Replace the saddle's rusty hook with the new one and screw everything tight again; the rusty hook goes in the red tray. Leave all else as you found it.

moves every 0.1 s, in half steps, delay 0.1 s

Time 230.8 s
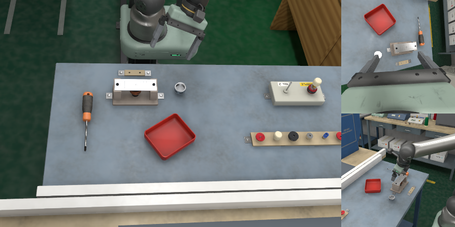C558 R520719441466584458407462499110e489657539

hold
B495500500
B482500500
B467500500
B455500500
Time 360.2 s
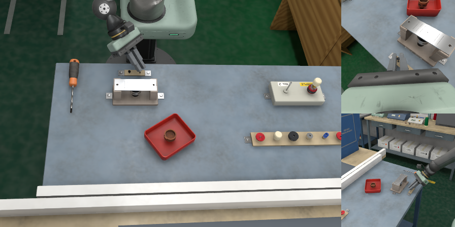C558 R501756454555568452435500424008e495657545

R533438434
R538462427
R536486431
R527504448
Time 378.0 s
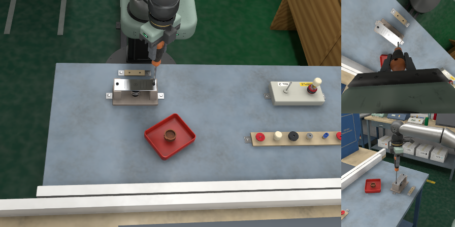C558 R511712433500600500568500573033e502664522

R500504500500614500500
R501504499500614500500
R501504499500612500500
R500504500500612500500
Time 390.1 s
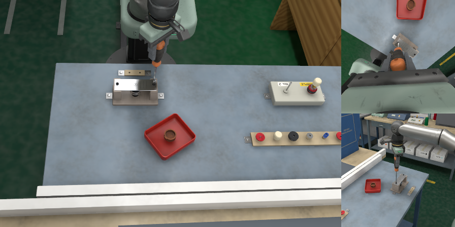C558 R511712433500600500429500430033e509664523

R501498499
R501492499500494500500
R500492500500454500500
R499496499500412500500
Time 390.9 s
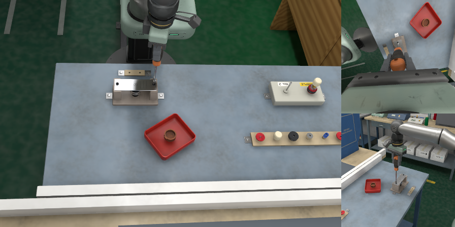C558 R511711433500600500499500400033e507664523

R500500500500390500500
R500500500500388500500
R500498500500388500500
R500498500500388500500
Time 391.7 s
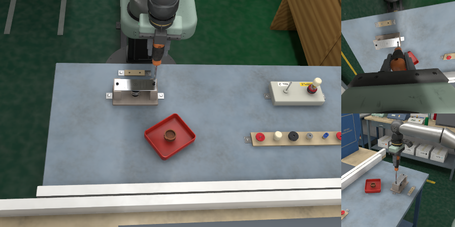C558 R511711433500600500599500513033e503664523

R500500500500388500500
R500500500500388500500
R501500499500388500500
R500500500500388500500
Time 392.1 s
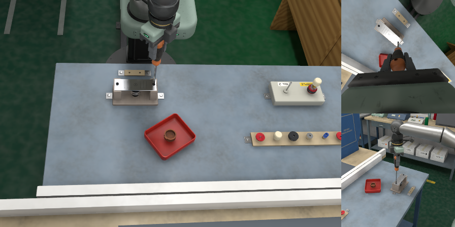C558 R511711433500600500555500583033e501664522

R500500500500388500500
R500500500500388500500
R500500500500388500500
R501500501500398500500
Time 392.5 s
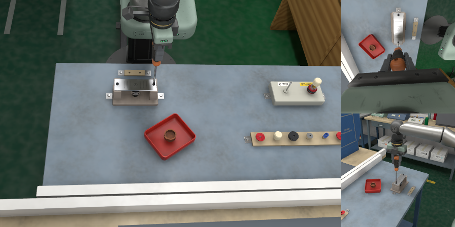C558 R511711433500600500483500599033e498664522

R500506500500436500500
R499510501499486499500
R500508500499544499500
R500504500500590500500
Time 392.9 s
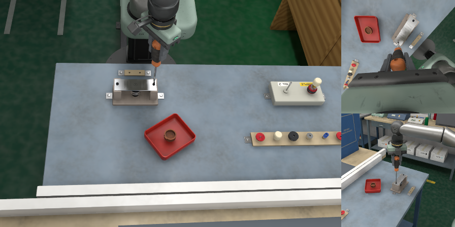C558 R511712433500600500432500573033e497664522

R501504499501608501500
R501504499500614500500
R500504500500614500500
R500504500500614500500
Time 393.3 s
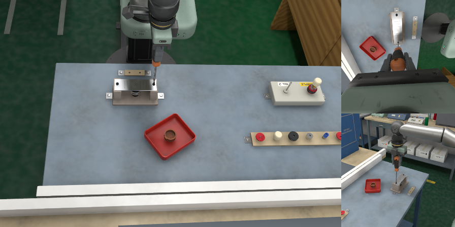C558 R511712433500600500500500600033e499664523

R501504499500614500500
R501504499501614499500
R500504500501614499500
R500504500500614500500
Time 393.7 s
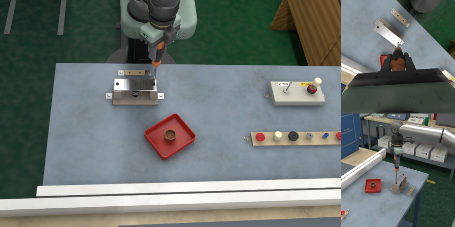C558 R511712433500600500576500565033e502664523

R501504499500612500500
R501504499500614500500
R501504499500614500500
R500504500499614499500
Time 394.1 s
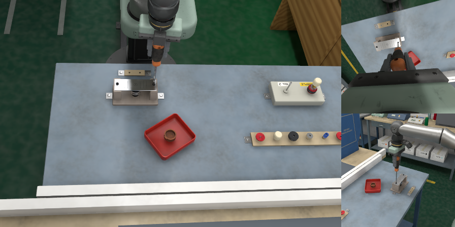C558 R511712433500600500599500485033e504664523

R500504500499614499500
R501504499500614500500
R501504499500614500500
R501504499500612500500
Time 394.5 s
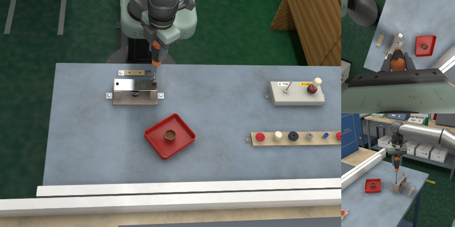C558 R511712433500600500562500422033e506664523

R501504499500614500500
R499504499500614500500
R499504499500614500500
R500504500500606500500
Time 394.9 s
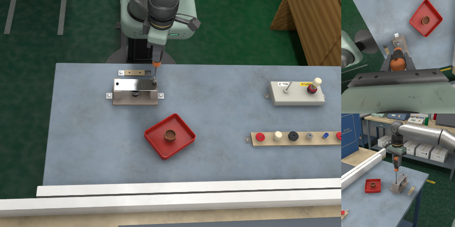C558 R511712433500600500472500404033e508664523

R501504499499566501500
R500504500499524501500
hold
hold
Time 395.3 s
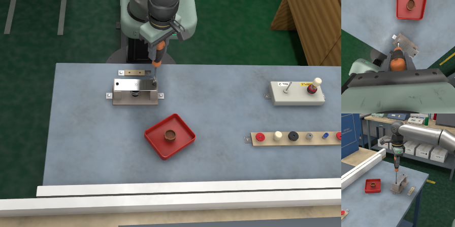C558 R511712433500600500429500429033e510664523

R500498497
R500492497500494500500
R500492500500454500500
R500496500500410500500
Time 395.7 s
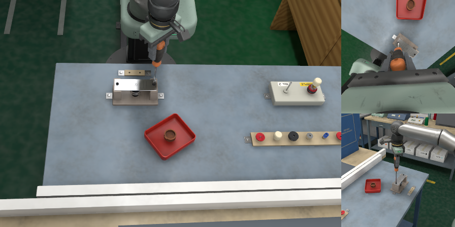C558 R511712433500600500430500429033e510664523

R500498500500392500500
R500500500500388500500
R500500500500388500500
R500500500500390500500
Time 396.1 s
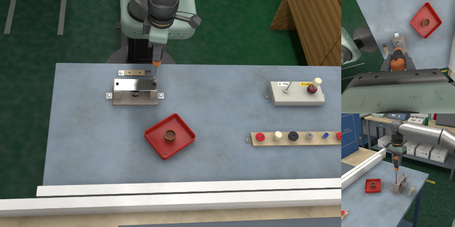C558 R511711433500600500499500400033e508664523

R499498501500390500500
R500500500500388500500
R500500500500388500500
R500500500501388501500
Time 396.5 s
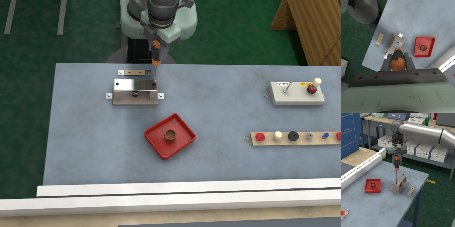C558 R511711433500600500567500426033e506664523

R500498500501388501500
R500500500500388500500
R499500501500390500500
R500500500500390500500
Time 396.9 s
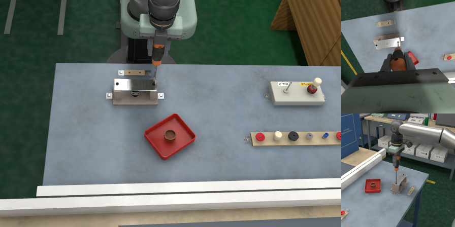C558 R511711433500600500599500513033e503664523

R501500499500388500500
R500500500500388500500
R500500500500388500500
R500500500500388500500
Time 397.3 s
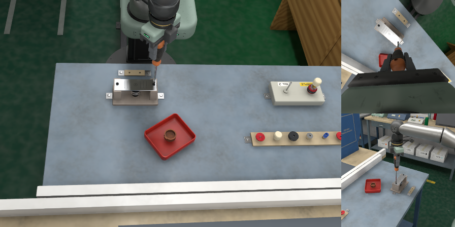C558 R511711433500600500555500583033e501664522

R500500500500388500500
R500500500500388500500e482502498
R500500500500390500500
R499500501500398500500
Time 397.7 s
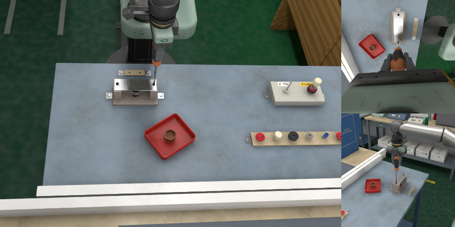C558 R511711433500600500473500596033e498664522

R500506500500436500500
R500510500500486500500
R500508500500544500500
R500504500500590500500
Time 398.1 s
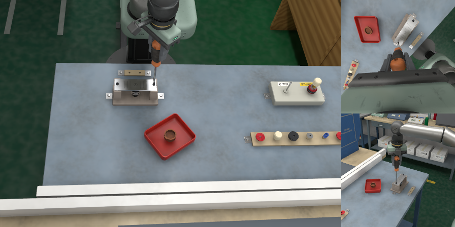C558 R511712433500600500432500573033e497664522

R501504499500610500500
R501504499500614500500
R500504500500614500500
R500504500500614500500
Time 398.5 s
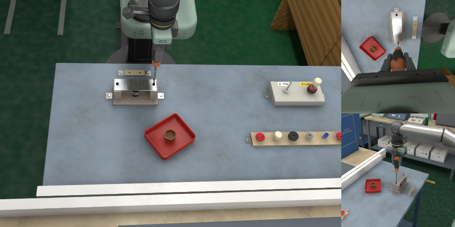C558 R511712433499600500500500600033e499664522

R500504500500614500500
R501504499500614500500
R500504500500614500500
R500504500500614500500
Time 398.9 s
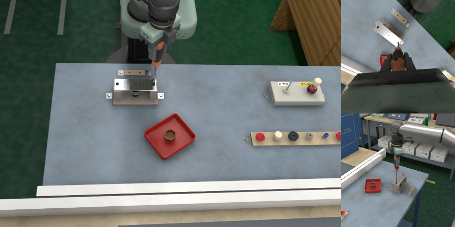C558 R511712433499600500576500565033e501664523

R500504500500614500500
R500504497500614500500
R500504497500614500500
R500504500500614500500
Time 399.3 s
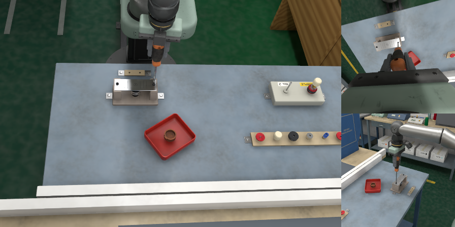C558 R511712433500600500599500486033e504664523

R500504500499614499500
R500504500500614500500
R501504499500614500500
R501504499500614500500
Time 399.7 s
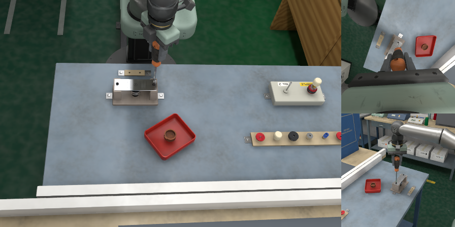C558 R511713433501600500554500416033e506664523

R500504500500614500500
R500504500500614500500
R500504500500614500500
R501504499500606500500
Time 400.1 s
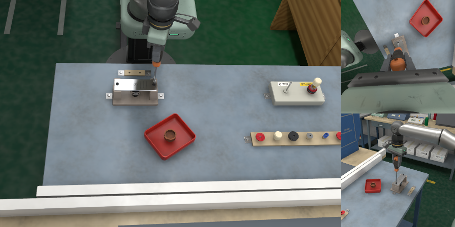C558 R511713433501600500472500404033e508664523

R501504499500566500500
R500504500500524500500
R500504500500506500500
hold
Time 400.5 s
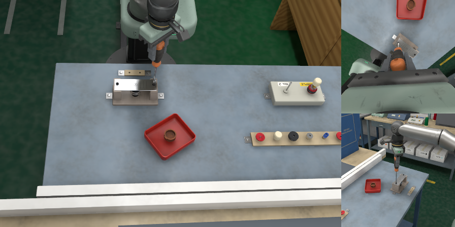C558 R511713433501600500429500430033e509664523

hold
R501498499
R501492499500494500500
R500492500500454500500
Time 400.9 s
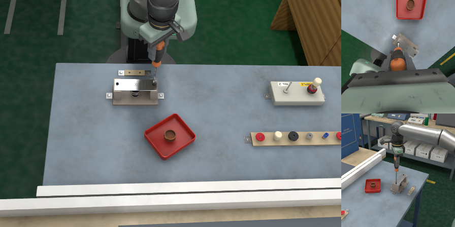C558 R511712433500600500429500430033e509664523

R500496500500410500500
R499498499500392500500
R500498500500388500500
R499500501500388500500
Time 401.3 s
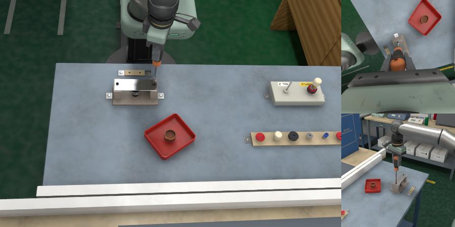C558 R511711433500600500488500401033e508664523

R500500500500390500500
R500500500500390500500
R500500500500388500500
R500500500500388500500
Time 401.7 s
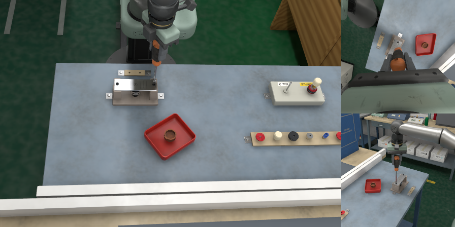C558 R511711433500600500567500426033e506664523

R500500500500388500500
R500500500500388500500
R500500500500388500500
R500500500500388500500
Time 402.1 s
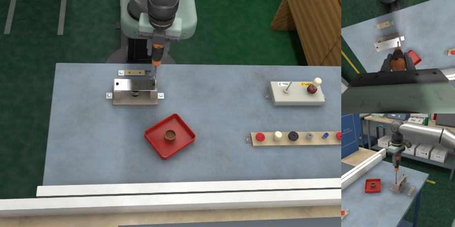C558 R511712433500600500600500502033e504664523

R500500500500390500500
R501500501500390500500
R500500500500388500500
R500498500500388500500
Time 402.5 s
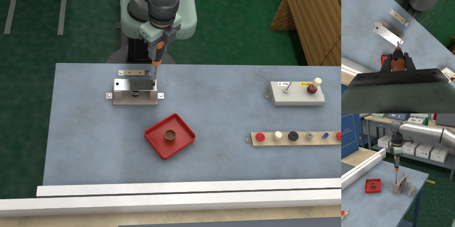C558 R511712433500600500564500577033e502664522

R500500500500388500500
R500500500499388501500
R500500500500390500500
R500500500500388500500
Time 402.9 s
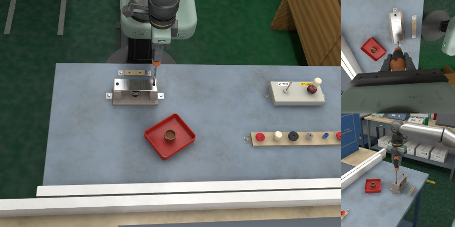C558 R511712433500600500484500599033e499664522

R499500499500396500500
R500506500500436500500
R500510500500486500500
R500506500500544500500
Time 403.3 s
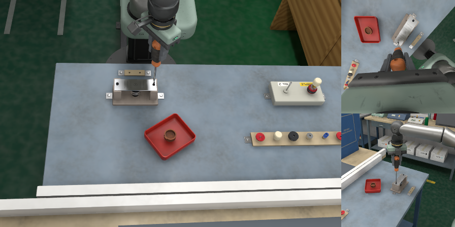C558 R511713433500600500431500572033e497664522

R500504500500588500500
R500504500500606500500
R500504500500610500500
R500504500500612500500
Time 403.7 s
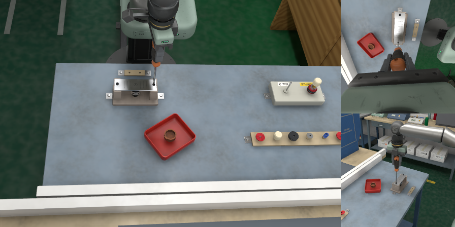C558 R511713433500600500488500599033e499664522

R501504499500604500500
R501504499500564500500
R501504499500524500500
hold
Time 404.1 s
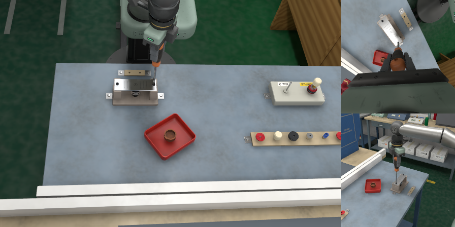C558 R511713433499600500546500589033e501664522

hold
R500504500500524500500
R500504500500546500500
R500504500500552500500
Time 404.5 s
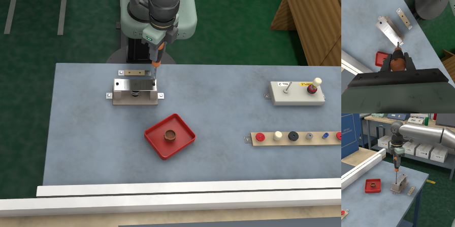C558 R511713433499600500557500582033e501664523

R500504500500554500500
R500504500500554500500
R499504499500554500500
R499504499500556500500
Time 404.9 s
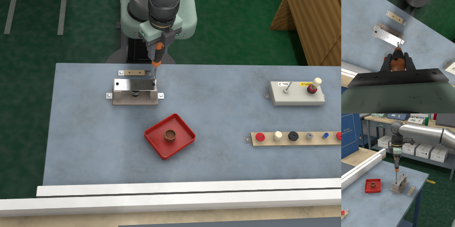C558 R511713433500600500584500554033e502664523

R500504500500556500500
R500504500500556500500
R501504499500556500500
R501504499500556500500
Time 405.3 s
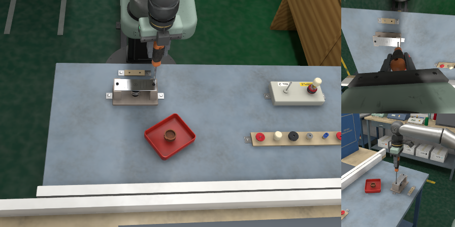C558 R511713433500600500599500517033e503664523

R500504500500554500500
R499504499499542499500
R499504499499528499500
R499504499500524500500
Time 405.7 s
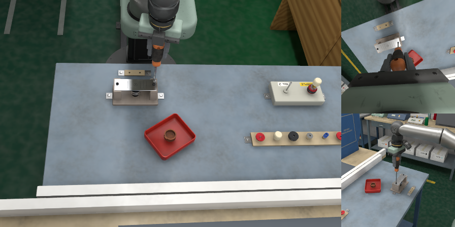C558 R511713433500600500599500485033e504664523

R501504499500522500500
R500504500500522500500
R500504500499522499500
R499504499500524500500
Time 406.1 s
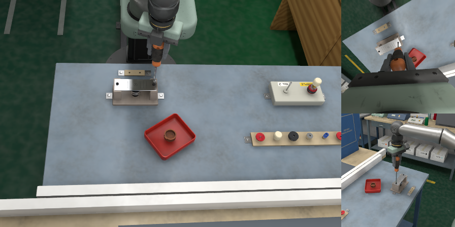C558 R511713433500600500596500472033e505664523

R500504497500524500500
R501504499500522500500
R500504500500522500500
R500504500500524500500
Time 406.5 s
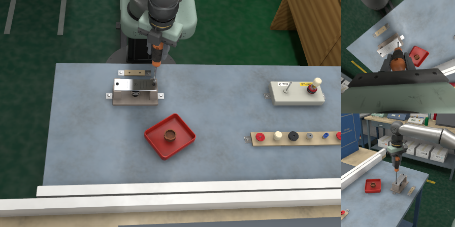C558 R511713433500600500592500461033e505664523

R499504499499526499500
R499504499500538500500
R500500500500494500500
hold
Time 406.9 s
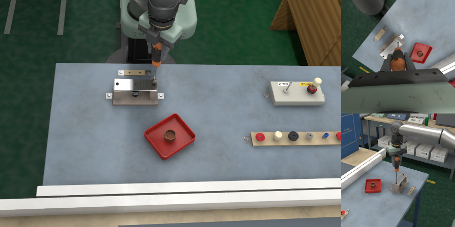C558 R511713433500600500584500446033e505664523

R500500500
hold
hold
R500502500500514500500
